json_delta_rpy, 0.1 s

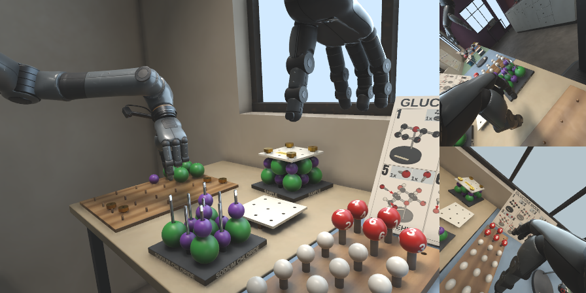R 502 -340 293, 0 0 -100, 100 0 0, 96, tips 17 -13 122, 29 106 123, 6 107 125, -18 107 121. L 513 122 118, 0 -1 -100, 19 98 -1, 21, tips 16 -20 123, 26 -72 125, 6 -44 75, -13 -41 66. Base. Camera 174 -570 329, 57 80 -20, 80 -59 -8

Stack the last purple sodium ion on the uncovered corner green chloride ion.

{"left": {"position": {"x": 6.3, "y": 21.5, "z": -3.9}, "rotation": {"roll": 0.3, "pitch": -0.3, "yaw": 2.0}}}
